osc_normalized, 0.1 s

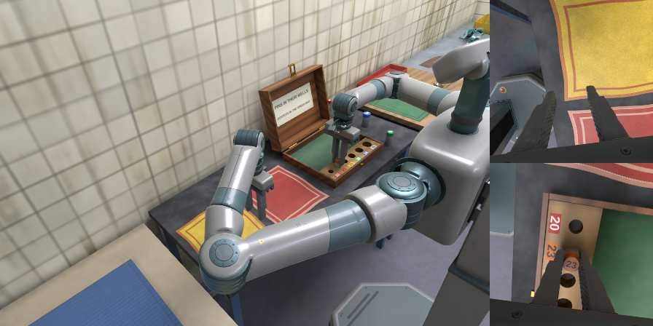R 462 -106 65, 0 0 -100, 100 0 0, 22. L 430 379 162, 0 -1 -100, 100 0 0, 46. Base. Camera -148 863 933, 62 -49 -61, -67 -74 -8

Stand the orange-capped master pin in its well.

[0.000, 0.000, -0.004, 0.000, 0.000, 0.000, 0.12, 0.000, 0.000, 0.000, 0.000, 0.000, 0.000, 0.28, 0.000, 0.000, 0.000]
